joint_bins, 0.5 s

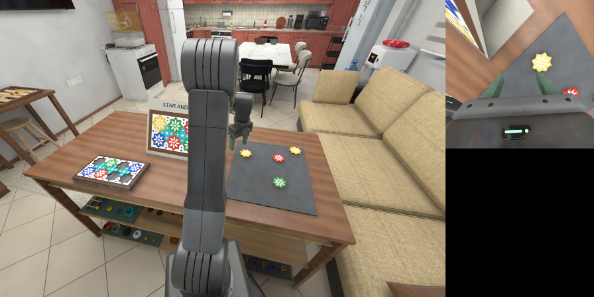R joints 20 36 80 3 63 -47, 531 -230 114, 5 4 -100, 43 -90 -1, 71. Torso joints 342. Base. Camera -85 -19 633, 75 -16 -64, -21 -98 0

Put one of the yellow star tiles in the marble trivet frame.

143 163 103 130 116 96 165 128 128 128 128
